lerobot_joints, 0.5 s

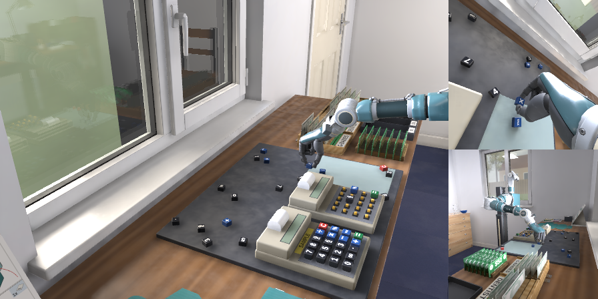R joints 71 80 -84 81 79 -41 15, 552 -519 803, 0 0 -100, 99 -16 0, 7, tips 15 30 124, 16 60 125, 7 44 68, -10 40 60, -21 40 54. Torso joints 596. Base. Camera 224 684 1413, 43 -80 -42, -88 -47 -1
{"j1.pos": 71.1, "j2.pos": 80.3, "j3.pos": -83.9, "j4.pos": 81.3, "j5.pos": 79.0, "j6.pos": -41.0, "j7.pos": 15.2, "grip.pos": 7, "thumb_x.pos": 14.5, "thumb_y.pos": 30.3, "thumb_z.pos": 123.9, "index_x.pos": 15.6, "index_y.pos": 59.9, "index_z.pos": 125.3, "middle_x.pos": 6.6, "middle_y.pos": 43.9, "middle_z.pos": 67.6, "ring_x.pos": -9.7, "ring_y.pos": 40.4, "ring_z.pos": 59.8, "little_x.pos": -21.1, "little_y.pos": 39.6, "little_z.pos": 54.1, "t1.pos": 596.0, "forward.pos": 0.0, "left.pos": 0.0, "turn_left.pos": 0.0}

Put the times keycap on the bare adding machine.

{"j1.pos": 72.0, "j2.pos": 94.1, "j3.pos": -81.0, "j4.pos": 106.7, "j5.pos": 73.7, "j6.pos": -46.4, "j7.pos": 24.7, "grip.pos": 0, "thumb_x.pos": 15.9, "thumb_y.pos": 44.3, "thumb_z.pos": 119.9, "index_x.pos": 17.7, "index_y.pos": 45.5, "index_z.pos": 120.3, "middle_x.pos": 6.6, "middle_y.pos": 43.9, "middle_z.pos": 63.0, "ring_x.pos": -9.6, "ring_y.pos": 41.4, "ring_z.pos": 56.5, "little_x.pos": -21.0, "little_y.pos": 40.5, "little_z.pos": 51.9, "t1.pos": 596.0, "forward.pos": 0.0, "left.pos": 0.0, "turn_left.pos": 0.0}
